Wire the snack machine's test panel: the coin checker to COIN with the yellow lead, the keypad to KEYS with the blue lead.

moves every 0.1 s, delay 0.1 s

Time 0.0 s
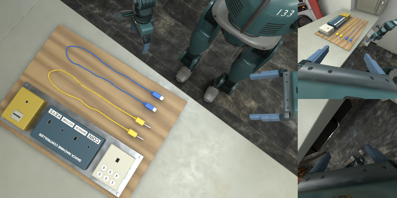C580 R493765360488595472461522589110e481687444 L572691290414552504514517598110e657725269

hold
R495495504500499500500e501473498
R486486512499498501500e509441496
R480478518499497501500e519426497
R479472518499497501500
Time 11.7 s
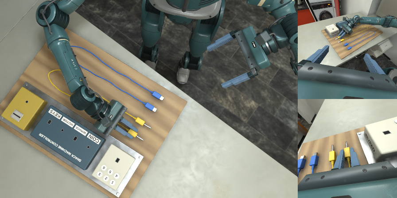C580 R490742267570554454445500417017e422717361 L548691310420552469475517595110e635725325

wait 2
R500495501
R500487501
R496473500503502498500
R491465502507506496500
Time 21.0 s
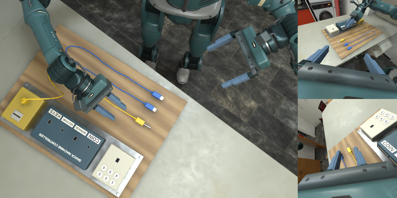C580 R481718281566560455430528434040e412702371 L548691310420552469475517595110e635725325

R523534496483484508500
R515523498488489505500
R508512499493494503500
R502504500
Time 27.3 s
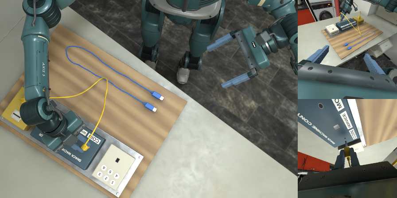C580 R453719255538584461571500570017e426685350 L548691310420552469475517595110e635725325

R498510501500501499500
R499509500
R500507500
R500504500
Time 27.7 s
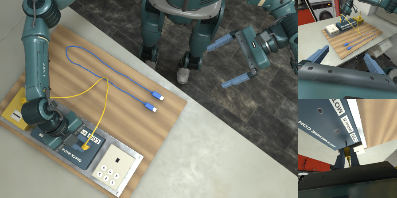C580 R452723255539583461572499570017e425687351 L548691310420552469475517595110e635725325

R500502500
hold
hold
hold
R500507500
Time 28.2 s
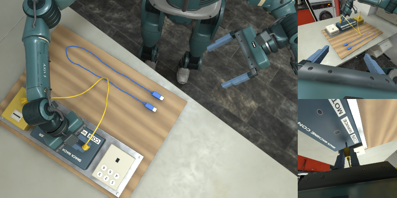C580 R452724255539583461572499570017e425687351 L548691310420552469475517595110e635725325

R500514500
R500518501
R500523500
R500524500
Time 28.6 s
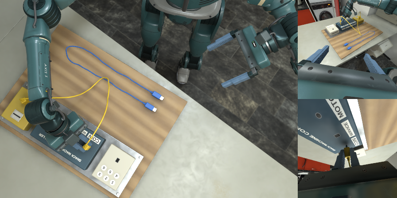C580 R452727255539583459572500570017e425689351 L549691311420552469475517595110e635725325

R501529500
R501529500
R501520501
R500514501503499502500
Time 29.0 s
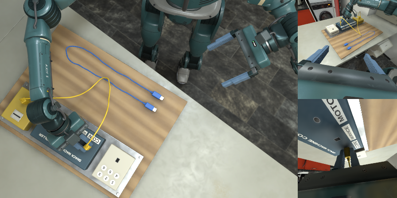C580 R452730255540582458572501570017e424691352 L549691311420552469475517595110e635725325

R500509501
R500504501
R500499501
R500498501
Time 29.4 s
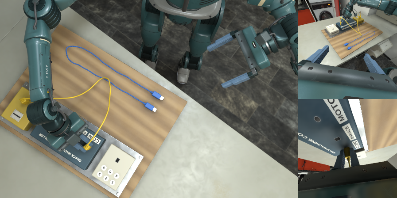C580 R452730255539583460571501570017e424691352 L548691310420552469474517595110e635725325

hold
hold
R500498501
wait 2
R500498501501500500514
hold
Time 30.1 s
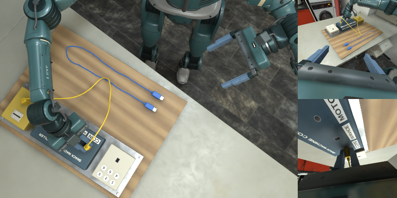C580 R453730255539583460571500570017e425690351 L548691310420552469475517595110e635725325

hold
hold
hold
hold
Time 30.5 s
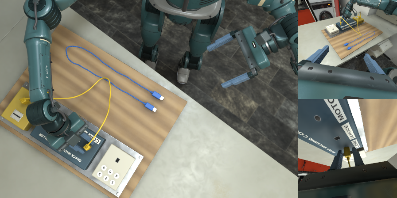C580 R452729255539584461571500570031e425690351 L548691310420552469475517595110e635725325

R499495502500500500509
R497487503499498501500
R496476505496492503500
R497468506492485505500
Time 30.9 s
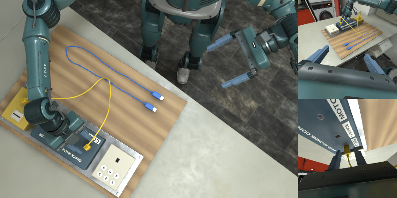C580 R452725256539584461570502572040e424689352 L548691310420552469475517595110e635725325

R500463505486475509500
R504462504481466512500
R510469507478462514500
R516477511477461515500
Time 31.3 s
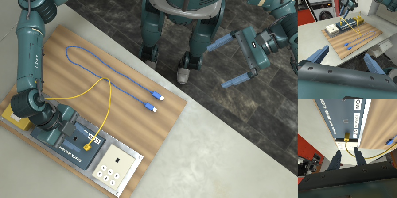C580 R452710259543580459534528590040e423685353 L548691310420552469475517595110e635725325

R523487516475461515500e489501513
R528495519474461515500
R530500521474462515500
R531501522473463516500
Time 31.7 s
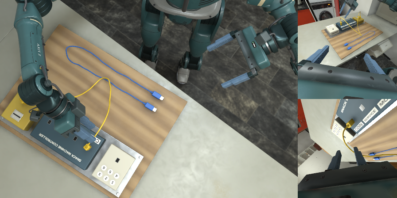C580 R464706267551574457468563571040e418686360 L548691311420552469475517595110e635725325

R532501523472463516500
R532500523472463516500
R532501522471464516500
R532501522470465515500
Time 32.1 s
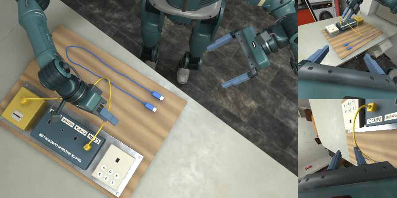C580 R476706276557570456431569521040e415690364 L548691311420552469475517595110e635725325

R530504522470467515500
R529508521471469515500
R526520518473471514500
R522530515475474512500
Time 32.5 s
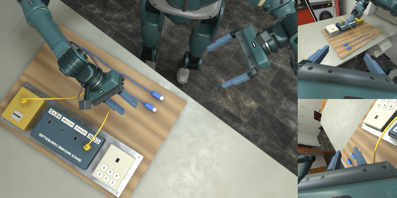C580 R489709285563564456422548459040e413695367 L548691311420552469475517595110e635725325

R519539514476477511500
R516542512478479510500e498519509
R514541511480482509500
R512534509483485508500
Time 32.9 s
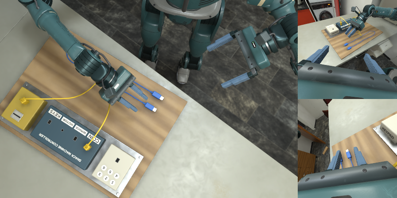C580 R497727291568559457440512421040e412705371 L548691311420552469475517595110e635725325

R508522506489490506500
R504512503494495503500
R502505501
R501502500499499500500
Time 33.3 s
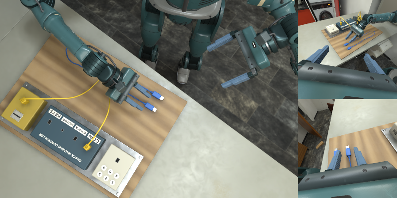C580 R500734293570557457447500415040e412708372 L548691310420552469475517595110e635725325

R500500500
hold
hold
R505508497501500500500
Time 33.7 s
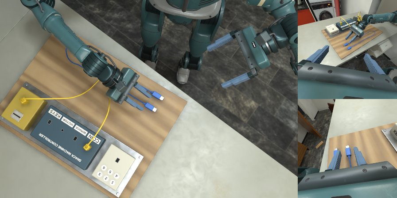C580 R500734293570557457448500415040e412708372 L548691310420552469475517595110e635725325

R510516495
R510518495
R507515496
R503512498
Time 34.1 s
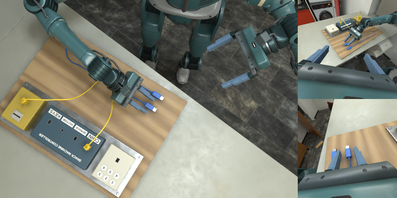C580 R503740291570558458448500415040e415711369 L548691310420552469475517595110e635725325

R502509499
hold
hold
hold
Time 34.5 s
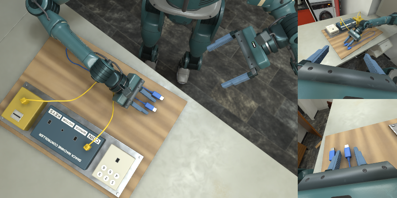C580 R504742290570557457448500415040e415712369 L548691310420552469475517595110e635725325

R500501500500500500460
hold
hold
hold
hold
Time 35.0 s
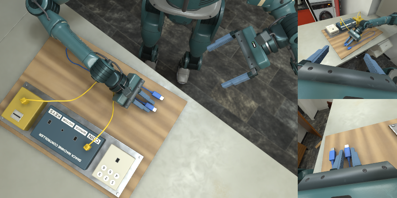C580 R504742290570557457448500415018e415712369 L548691311420552469475517595110e635725325

hold
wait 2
R500493500
R499485500501501500500
R498472497503503499500
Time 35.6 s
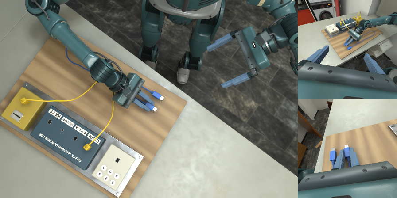C580 R504741290570558457448500415017e415712369 L548691310420552469475517595110e635725325

R497466494508506497500
R494465488518513492500
R490469482527521488500e504480486
R487471478533528485500
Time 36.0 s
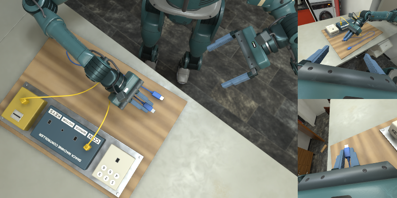C580 R501726286568561459434526430017e416704364 L548691310420552469475517595110e635725325

R486474476535531484500
R486475475536533484500
R486476475536534484500
R485482475535535485500
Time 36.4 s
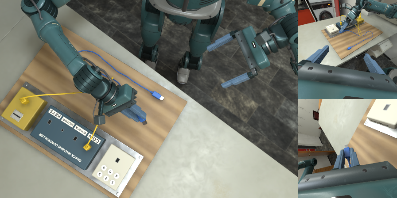C580 R496716277564566461424562481017e419698359 L548691310420552469474517595110e635725325

R485488475535536485500
R485494474534537486500
R484499474533537486500
R484502474532538486500
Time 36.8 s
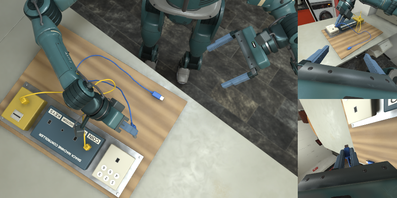C580 R489711266558573464447568551017e424691351 L548691310420552469474517595110e635725325

R484502474532539487500
R484501474531539488500
R484502474530540488500
R484503475528539489500
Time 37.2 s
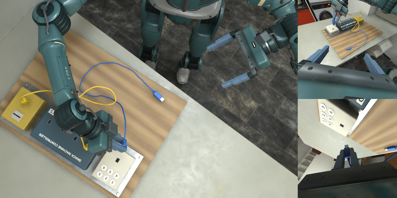C580 R483712254553578467501538592017e433686344 L548691310420552469474517595110e635725325

R486506477526537490500
R489511482519529492500
R493518488512519495500
R495520495506510498500
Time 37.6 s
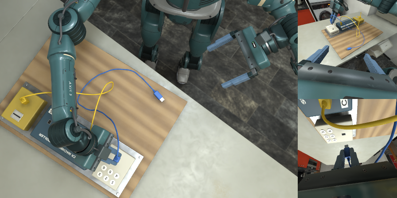C580 R477715246548582470548504588017e445683336 L549691310420552469474517595110e635725325

R498518498
R499513500
R500510500
R500505500
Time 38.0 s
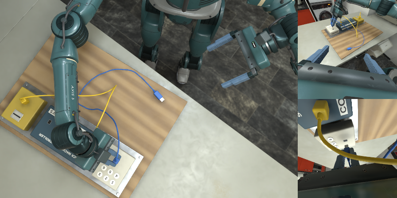C580 R477722245548583470553501585017e446686336 L548691310420552469475517595110e635725325

R500502500
hold
hold
R500500500
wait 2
R500504500501500500500
R500509499
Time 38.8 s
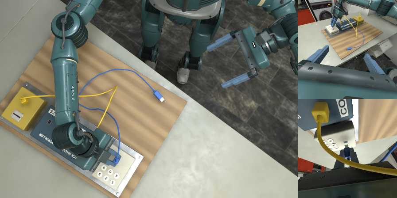C580 R477723245548583470553501585017e446687336 L548691310420552469475517595110e635725325

R500511499500500499500
R499509500
R499507500
R500505500
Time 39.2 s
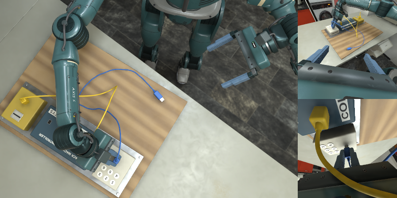C580 R476727245548582470553500585017e446689335 L548691310420552469475517595110e635725325

hold
hold
R500510500
R500517500
R500521500
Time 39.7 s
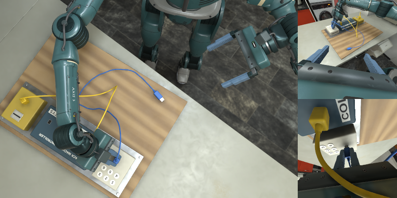C580 R476728245549582469553500585017e446690336 L548691311420552469475517595110e635725325

R500524500
R500524500
hold
R500515500
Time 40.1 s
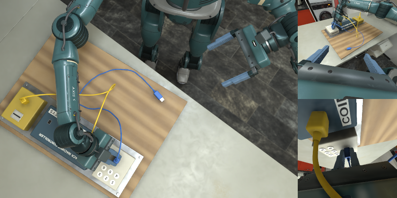C580 R476729245550581468553501585017e445691336 L549691311420552469475517595110e635725325

R500510500
R500505500
R500500500
hold
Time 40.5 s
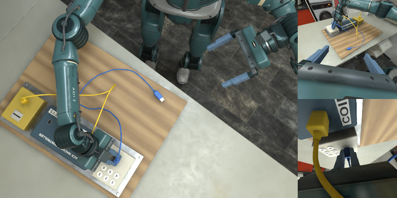C580 R476729244549581469553500585017e445691336 L549691311420552469474517595110e635725325

R500499500501500501500
hold
hold
hold
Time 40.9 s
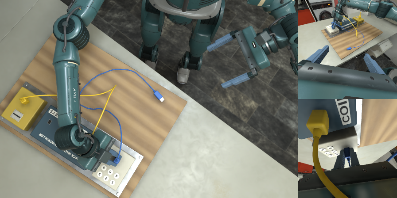C580 R476729244548582470553500585017e446690335 L548691310420552469475517595110e635725325

R500499501500500500514
hold
hold
hold
hold
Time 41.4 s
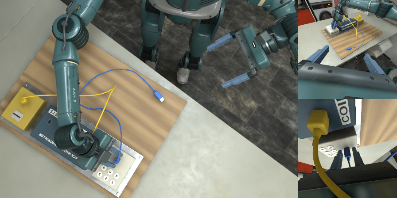C580 R476729245548582470553500585031e446690336 L548691311420552469475517595110e635725325

hold
R498495501500499500509
R496487502499498501500
R495474504494493502500
R495465505489485504500
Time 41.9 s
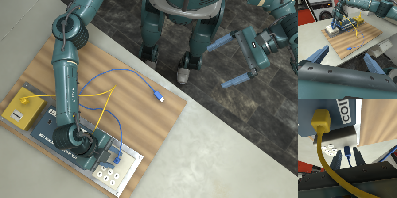C580 R476727245548582470552501586040e445689336 L548691310420552469475517595110e635725325

R498460507482476508500
R504460509476468511500
R510469517472465513500
R516479525470464514500
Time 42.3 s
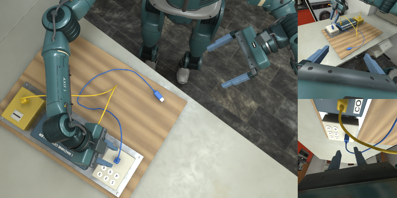C580 R475711248550580466520527594040e440683339 L548691310420552469475517595110e635725325

R520491534469464515500e464505529
R524497540469464516500
R526500543469465517500
R526500543469466518500
